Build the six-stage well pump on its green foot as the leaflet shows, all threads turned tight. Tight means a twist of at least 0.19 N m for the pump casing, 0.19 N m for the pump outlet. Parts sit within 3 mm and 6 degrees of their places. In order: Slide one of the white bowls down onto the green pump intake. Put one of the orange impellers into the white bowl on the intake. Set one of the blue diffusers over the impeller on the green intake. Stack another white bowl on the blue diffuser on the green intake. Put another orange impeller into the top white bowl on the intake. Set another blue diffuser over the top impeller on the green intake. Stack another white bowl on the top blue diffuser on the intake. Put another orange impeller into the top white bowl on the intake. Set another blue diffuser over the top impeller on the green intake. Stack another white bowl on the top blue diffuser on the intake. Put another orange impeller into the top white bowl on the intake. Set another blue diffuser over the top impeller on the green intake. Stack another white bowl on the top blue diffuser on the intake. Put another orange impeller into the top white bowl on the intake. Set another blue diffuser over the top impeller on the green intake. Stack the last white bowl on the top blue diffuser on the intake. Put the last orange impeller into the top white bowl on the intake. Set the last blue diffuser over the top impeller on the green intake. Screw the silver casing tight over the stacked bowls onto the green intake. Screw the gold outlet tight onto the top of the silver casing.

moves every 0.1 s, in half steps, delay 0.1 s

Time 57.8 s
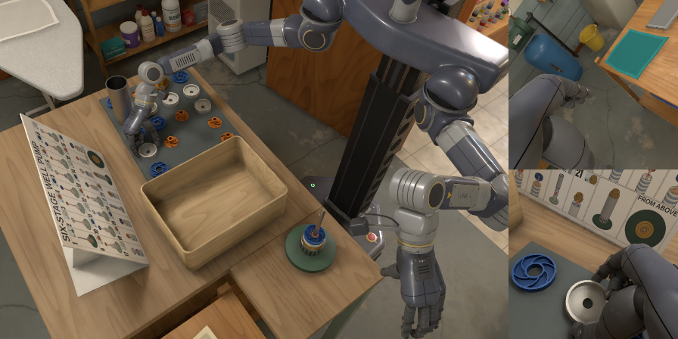C554 R426775466528590468425500434036t515512625i514581626m506543574r490540566l479539560e493727548 L573699319500600500479500598096t515512623i521394624m504394625r487393622l472396602e634685367

R525454486t501510499i502487499r500500497l501500497
R541440477500498500500i501489499m500500497r500500497l501501497e497472518
R562428463500496500500t501513499i501488499m500500497r500500497l501501497e493464517
R576420451500494500500m500500497r500500497e492462513
R585422445500492498500m500500497r500500497l500500498e489464504
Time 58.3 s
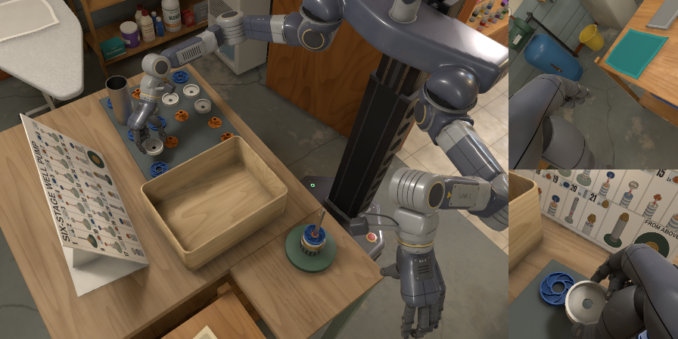C554 R437760458528591468426500433035t515512624i515579626m506544570r490540562l479540556e492719553 L573699319500600500479500598096t515512623i521394624m504394625r487393622l472396602e634685367

R590426441500490498500i501488498m500500497r500500497l500500498e487464495
R592428440500490500500e484460489
R594432440500490500500m501500497r500501497l500501498e481460480
R597438438498490498500e479464470
R597440437498488498500e477462461
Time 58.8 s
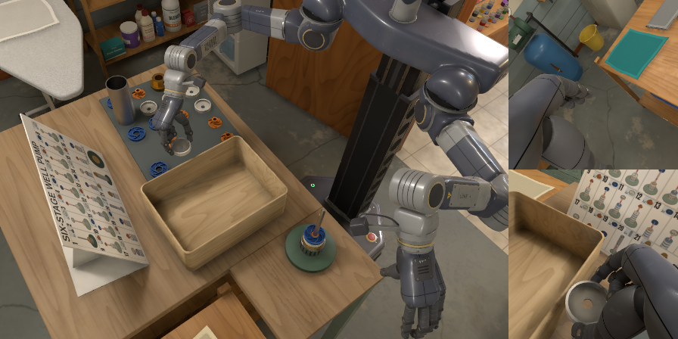C554 R462740442531591471432500426034t515512625i515578625m506544565r490541557l479541553e487708549 L573699319500600500479500598096t515512623i521394624m504394625r487393622l472396602e634685367

R599444435500488500500m500501498r499501499l500501499e476456455
R602450433500490500500
R602456433500490500500
R604460434500490500500e479464425
R606464432498490500500e486458420
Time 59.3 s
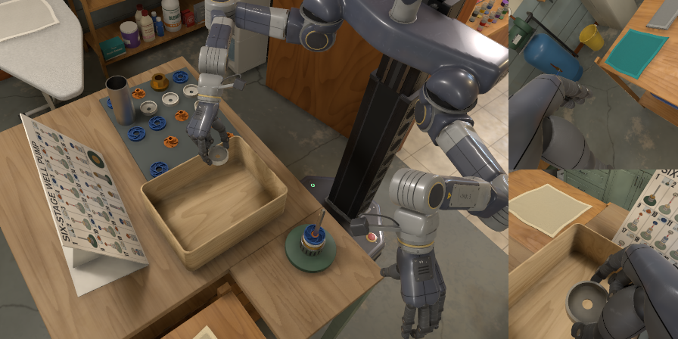C554 R490727423534591475440500420035t515512625i515578625m507545563r490542556l478542551e481697533 L573699319500600501479500598096t515512623i521394624m504394625r487393622l472396602e634685367

R606470432498490500500e492462411
R606476432498490498500e499466404
R606478430500490500500
R606484430500492500500
R608490430498492500500e521480394
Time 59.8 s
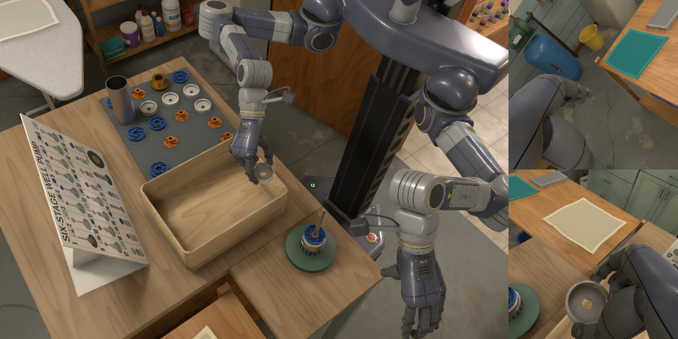C554 R519720404536591478448500415035t515512625i515578625m507545563r490542556l478542551e482687506 L574699319500600501479500598096t515512623i521394624m504394625r487393622l472396602e634685367

R606496434498492500500e531480396
R599498439500494500500e536486405
R580502450e537492419
R564504461498498500500e532498439
R541504475
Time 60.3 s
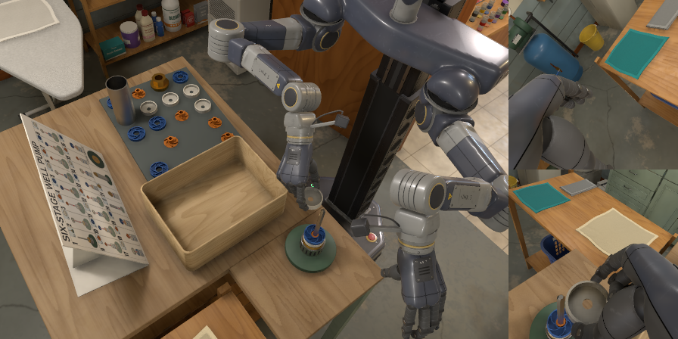C554 R545720387537591480452500412035t515512625i515578625m507545563r490542556l478542551e491683482 L574699319500600501479499598096t515512623i521394624m504394625r487393622l472396602e634685367

R525502488
R511500498
hold
hold
hold
hold
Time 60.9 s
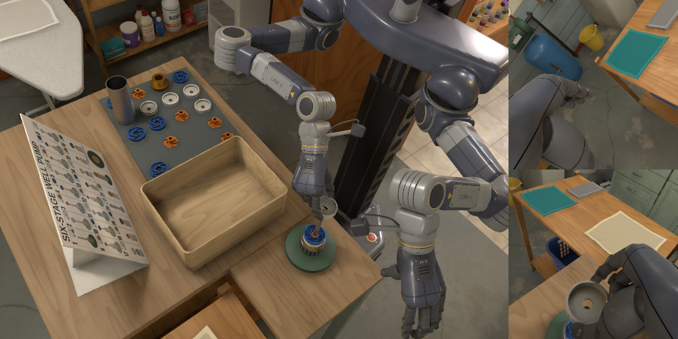C554 R550720384538590480453500412035t515512625i515578625m507545563r490542556l478542551e493684479 L574699319500600501479499598096t515512623i521394624m504394625r487393622l472396602e634685367

R499500504
hold
hold
R499498504
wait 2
R501500506
R501502508
R501506506
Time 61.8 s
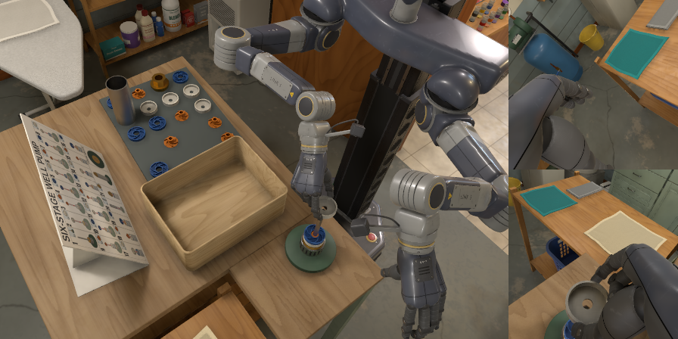C554 R550721384538590480453500412035t515512625i515578625m507545563r490542556l478542551e493684479 L574699319500600501479499598096t515512623i521394624m504394625r487393622l472396602e634685367

R501510504
R502512502
R500514502
R499518504
R499526504
